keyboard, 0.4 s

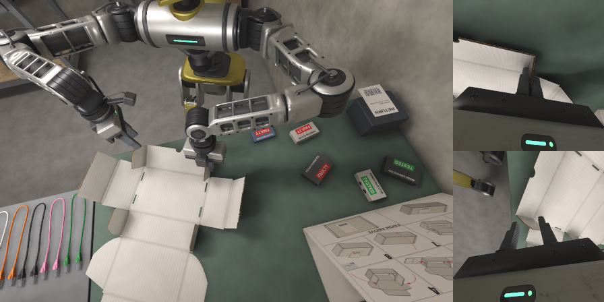R -315 509 272, 18 98 -10, 44 -17 -88, 40. L -104 603 213, -3 98 -17, 98 0 -19, 2. Base. Camera 641, -7 91 40, 100 8 0

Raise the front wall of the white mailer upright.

R> d12 f7 s8 e14 l2 L> a2 r5 s12 i18 l4 x2
